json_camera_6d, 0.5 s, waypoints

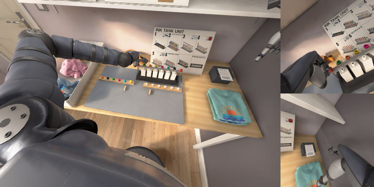R 527 -168 448, 0 56 83, 81 -49 32, 96, tips 15 -12 123, 21 106 124, 4 106 125, -13 107 122, -28 104 102. L -19 -206 725, 15 29 94, -17 95 -27, 0, tips 21 -44 80, 17 -50 125, 6 -44 74, -10 -40 66, -22 -38 59. Base. Head 27 56. Camera 620, 0 -56 -83
{"right": {"position": [0.527, -0.168, 0.448], "rotation": [-0.583, -0.674, 0.454, 0.813, -0.486, 0.322], "gripper": 0.096, "thumb": [0.015, -0.012, 0.123], "index": [0.021, 0.106, 0.124], "middle": [0.004, 0.106, 0.125], "ring": [-0.013, 0.107, 0.122], "little": [-0.028, 0.104, 0.102]}, "left": {"position": [-0.019, -0.206, 0.725], "rotation": [0.975, 0.117, -0.192, -0.166, 0.949, -0.267], "gripper": 0.000, "thumb": [0.021, -0.044, 0.080], "index": [0.017, -0.050, 0.125], "middle": [0.006, -0.044, 0.074], "ring": [-0.010, -0.040, 0.066], "little": [-0.022, -0.038, 0.059]}, "base": [0.000, 0.000, 0.000], "head": [0.473, 0.978]}

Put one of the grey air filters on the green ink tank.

{"right": {"position": [0.528, -0.170, 0.450], "rotation": [-0.583, -0.673, 0.455, 0.813, -0.485, 0.324], "gripper": 0.096, "thumb": [0.015, -0.012, 0.123], "index": [0.021, 0.106, 0.124], "middle": [0.004, 0.106, 0.125], "ring": [-0.013, 0.107, 0.122], "little": [-0.028, 0.104, 0.102]}, "left": {"position": [-0.019, -0.219, 0.711], "rotation": [0.984, 0.130, -0.122, -0.173, 0.860, -0.481], "gripper": 0.000, "thumb": [0.021, -0.044, 0.080], "index": [0.017, -0.046, 0.124], "middle": [0.006, -0.044, 0.075], "ring": [-0.010, -0.040, 0.067], "little": [-0.022, -0.038, 0.059]}, "base": [0.000, 0.000, 0.000], "head": [0.473, 0.978]}
